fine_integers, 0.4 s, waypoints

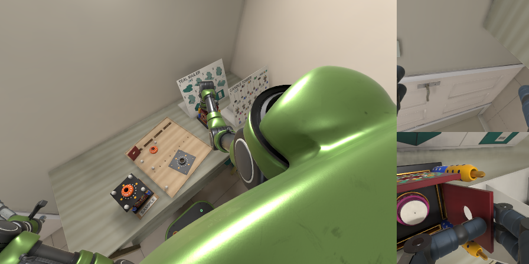R 568 -580 113, -1 -59 -81, -2 -81 59, 0, tips 0 15 130, 12 27 148, -12 27 147. L 524 426 301, 80 37 -47, -43 -20 -88, 126, tips 0 75 145, 12 -74 147, -12 -74 147. Base. Head -40 57. Camera 88 -45 901, 42 -34 -84, -64 -77 0
56819,-57956,11285,25078,-356,-82,0,0,1479,13009,1152,2655,14780,-1151,2702,14746,52405,42621,30105,-18000,11562,-6912,12610,0,7519,14543,1152,-7408,14653,-1151,-7408,14653,0,0,0,-6896,9996

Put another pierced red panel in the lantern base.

56853,-57805,10919,25090,-263,19,0,0,1662,12833,1151,2177,14674,-1152,2320,14653,52406,42619,30112,-18006,11561,-6917,12610,0,7520,14542,1151,-7410,14652,-1152,-7410,14652,-5,-1,1,-6870,9973
